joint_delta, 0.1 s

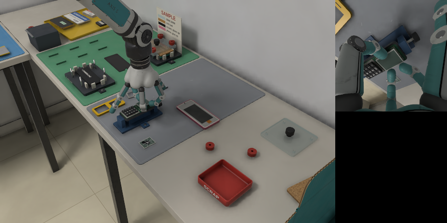R joints -36 54 85 0 41 101, 549 361 53, 0 0 -100, 42 -91 0, 33, tips 0 -25 133, 100 -32 139, 13 20 132, -14 20 132, -102 -33 139. Torso joints 746. Camera 464 -505 706, 14 77 -62, 98 -21 -3

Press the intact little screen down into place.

R500485505500511500485t500508495i493502504m499494496r502493496l501500500
